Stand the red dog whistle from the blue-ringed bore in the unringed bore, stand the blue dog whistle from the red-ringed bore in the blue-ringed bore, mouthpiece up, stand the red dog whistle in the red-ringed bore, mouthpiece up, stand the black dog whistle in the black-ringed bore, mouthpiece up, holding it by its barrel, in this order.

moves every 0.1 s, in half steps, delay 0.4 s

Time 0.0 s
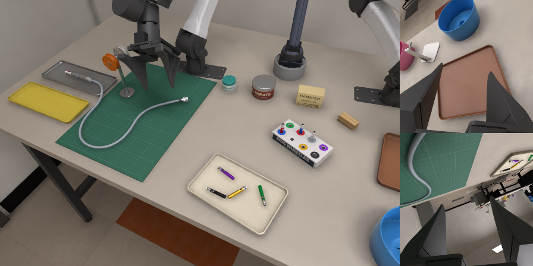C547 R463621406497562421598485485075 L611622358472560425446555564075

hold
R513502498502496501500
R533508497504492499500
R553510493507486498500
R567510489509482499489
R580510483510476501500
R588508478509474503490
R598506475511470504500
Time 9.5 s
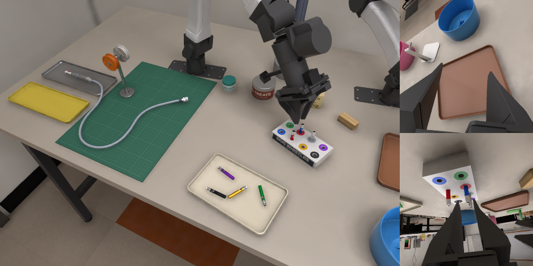C547 R557631381538575446577506563023 L611622358472560425446555564075

R505524498500498500500
R508532496501498503497
R509538499501496503500
R507538498501498503497
R506530500
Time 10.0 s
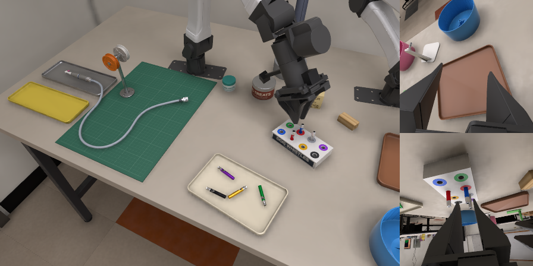C547 R557631381539575446577506563023 L611622358472560425446555564075

R506522500502498501492
hold
R501514503502498501495
R501512503
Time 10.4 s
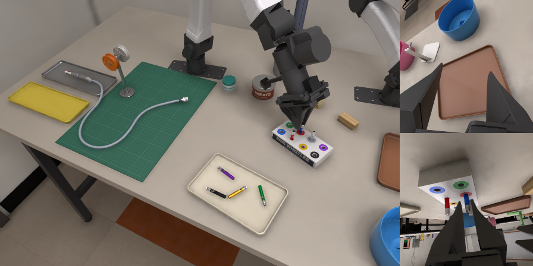C547 R558636380539575446577506564017 L611622358472560425446555564075

hold
hold
R500496500500500500500
R501478498498500499500
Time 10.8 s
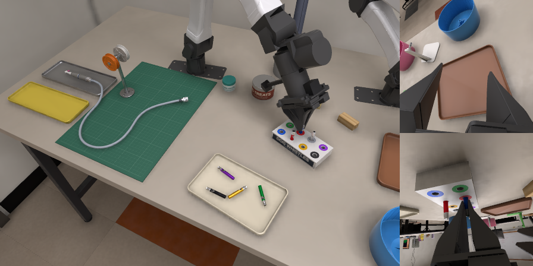C547 R559637379539574446577506564007 L611622358472560425446555564075

R501466498
R499454497499500497500
R499450497
R494452498
R480470502498500499500
R465486505
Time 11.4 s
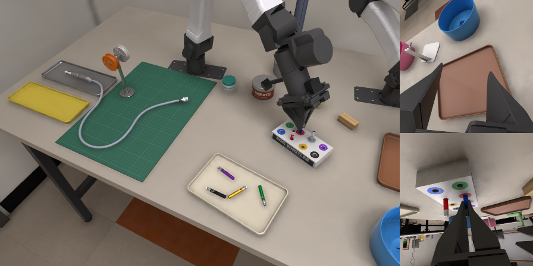C547 R558634379538575446577506564007 L611622358472560425446555564075

R453494503
R450498504
R457502502498498499500
R467506503496498499500
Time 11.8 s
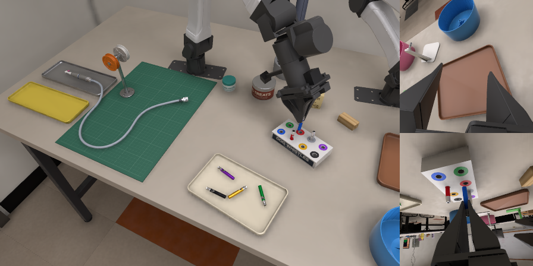C547 R555629380539574446577506563007 L611622358472560425446555564075

R480506502
R491502501
hold
hold
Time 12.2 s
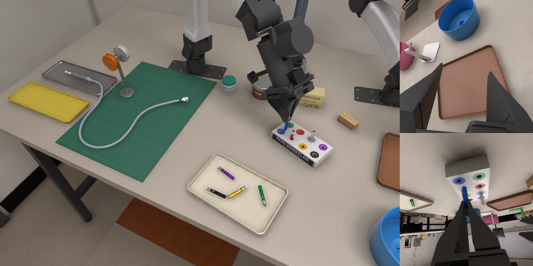C547 R547630380538574445577507564007 L611622358472560425446555564075

hold
R498502499500500500500
R496510501503500503500
R495516502
R497520501505500504500
R499518497
R500516494501502503500
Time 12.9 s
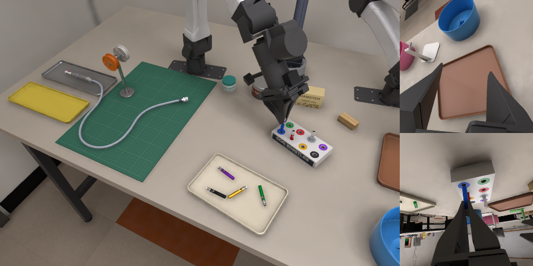C547 R546631380538574445577507563007 L611622358472560425446555564075

R499514496
hold
hold
R500508500500500500500
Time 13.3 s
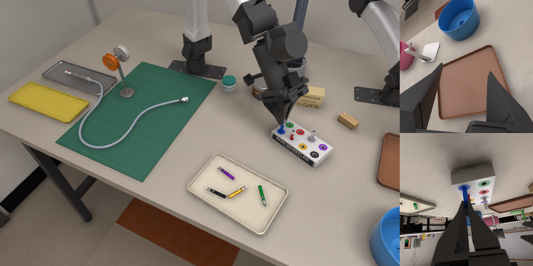C547 R546633380538575446577507564007 L611622358472560425446555564075

R499514502501500498500
R497522501
R499528504499500497500
R499526502
R497520501501502498513
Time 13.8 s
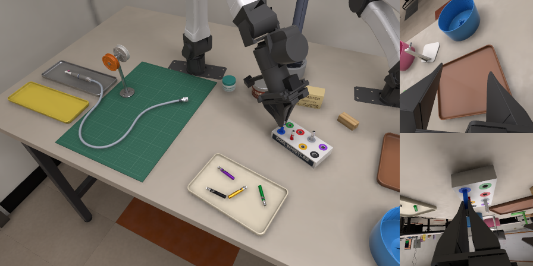C547 R546634380538576446577507564007 L611622358472560425446555564075

hold
R499512502
R499512502502500501500
R497510501
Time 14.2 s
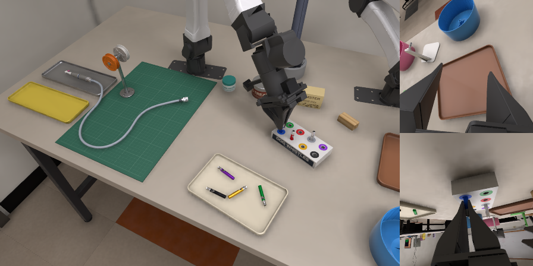C547 R546637380539574445577507563007 L611622358472560425446555564075

hold
hold
hold
hold
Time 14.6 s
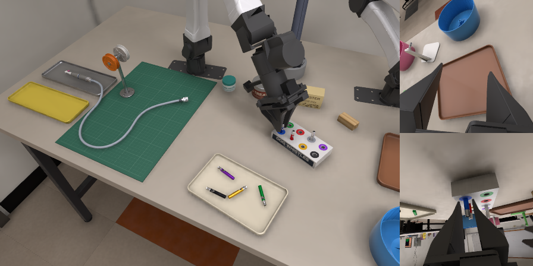C547 R546637380539574445577507563020 L611622358472560425446555564075

hold
hold
hold
R500494500500500500500
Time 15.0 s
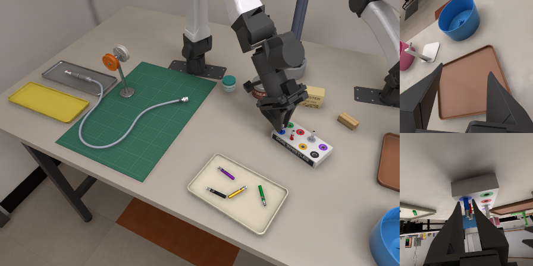C547 R546637380539574445577507563020 L611622358472560425446555564075

R503478499498500499500
R501464498
R502452494
R507454492499500497500
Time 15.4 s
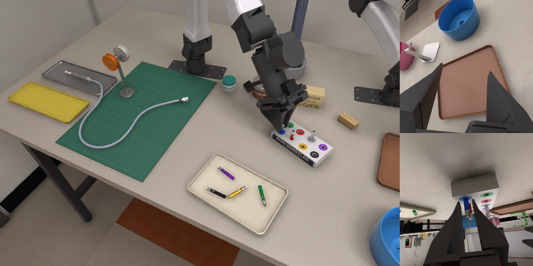C547 R546637380539574445577507563020 L611622358472560425446555564075

R511464491500500500503
R517478487505500504500
R521490477508500507500
R522502478509500510500
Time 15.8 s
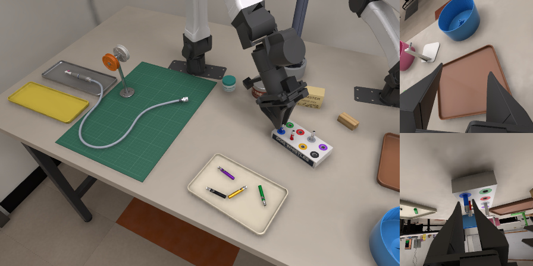C547 R546634381538575446577507563020 L611622358472560425446555564075

R515508486507500509500
R510508495506500506500
R505504498
hold
